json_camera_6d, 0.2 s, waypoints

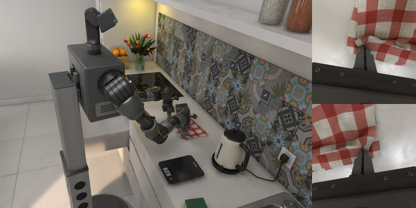R 185 205 1562, 11 83 55, 39 48 -79, 2. L 101 102 1731, 11 83 55, 39 48 -79, 2. Base. Camera 1323, 6 -87 -50
{"right": {"position": [0.185, 0.205, 1.562], "rotation": [0.915, -0.302, 0.268, 0.388, 0.476, -0.789], "gripper": 0.002}, "left": {"position": [0.101, 0.102, 1.731], "rotation": [0.915, -0.303, 0.268, 0.389, 0.477, -0.788], "gripper": 0.002}, "base": [0.000, 0.000, 0.000]}

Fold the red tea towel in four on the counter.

{"right": {"position": [0.190, 0.187, 1.554], "rotation": [0.905, -0.357, 0.230, 0.388, 0.473, -0.791], "gripper": 0.000}, "left": {"position": [0.106, 0.079, 1.720], "rotation": [0.906, -0.357, 0.228, 0.388, 0.484, -0.784], "gripper": 0.000}, "base": [0.000, 0.000, 0.001]}
